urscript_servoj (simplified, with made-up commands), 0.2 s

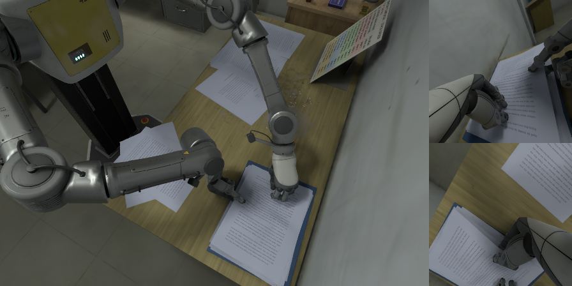R joints 75 37 -80 79 -121 60 60, 748 -81 42, 91 10 -41, -41 -4 -91, 0, tips 17 41 135, 18 56 136, 7 48 71, -11 45 63. L joints 92 22 -137 51 21 17 108, 822 16 25, 4 -4 -100, -71 70 -6, 8, tips 16 -38 135, 26 -63 135, 7 -63 135, -11 -44 71. Torso joints 638. Base. Camera 829 -322 761, -30 43 -85, 82 57 0
right: servoj([1.3040, 0.6477, -1.4021, 1.3800, -2.1193, 1.0484, 1.0529])
right: rq_move(255)
right: set_thumb([0.017, 0.041, 0.135])
right: set_index([0.018, 0.056, 0.136])
right: set_middle([0.007, 0.048, 0.071])
right: set_ring([-0.011, 0.045, 0.063])
left: servoj([1.5979, 0.3793, -2.3992, 0.8900, 0.3608, 0.2945, 1.8853])
left: rq_move(234)
left: set_thumb([0.016, -0.038, 0.135])
left: set_index([0.026, -0.063, 0.135])
left: set_middle([0.007, -0.063, 0.135])
left: set_ring([-0.011, -0.044, 0.071])
set_torso([0.638])
set_base([0.000, 0.000, 0.0000])

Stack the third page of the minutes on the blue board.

right: servoj([1.3039, 0.6488, -1.4021, 1.3809, -2.1191, 1.0489, 1.0531])
right: rq_move(248)
right: set_thumb([0.016, 0.036, 0.134])
right: set_index([0.017, 0.065, 0.135])
right: set_middle([0.007, 0.048, 0.077])
right: set_ring([-0.011, 0.045, 0.070])
left: servoj([1.5958, 0.3770, -2.3998, 0.8863, 0.3613, 0.2947, 1.8850])
left: rq_move(233)
left: set_thumb([0.016, -0.037, 0.135])
